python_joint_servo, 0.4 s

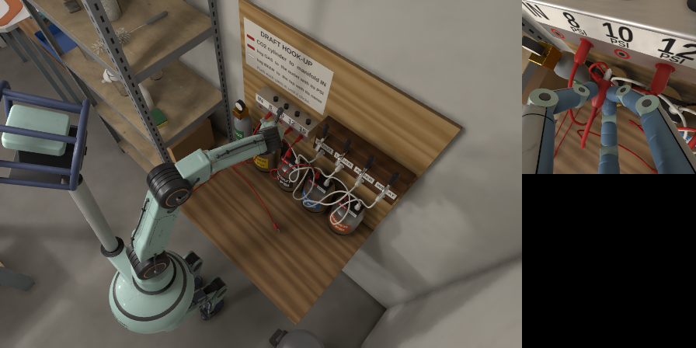R joints 13 13 82 44 53 68, 617 -2 390, 55 41 -72, -2 -86 -51, 6, tips 0 -23 145, 6 1 147, -3 2 146. Torso joints 227. Base. Camera 4 -505 1444, 36 33 -87, 68 -74 0
arm.servo_j([0.227, 0.231, 1.424, 0.770, 0.918, 1.179])
arm.gripper.move(0.006)
arm.move_thumb(0.000, -0.023, 0.145)
arm.move_index(0.006, 0.001, 0.147)
arm.move_middle(-0.003, 0.002, 0.146)
torso.move(0.227)
base.move(0.000, 0.000, 0.000)

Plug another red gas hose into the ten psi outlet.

arm.servo_j([0.225, 0.241, 1.439, 0.781, 0.900, 1.161])
arm.gripper.move(0.023)
arm.move_thumb(0.000, -0.003, 0.136)
arm.move_index(-0.024, -0.013, 0.122)
arm.move_middle(0.024, -0.014, 0.122)
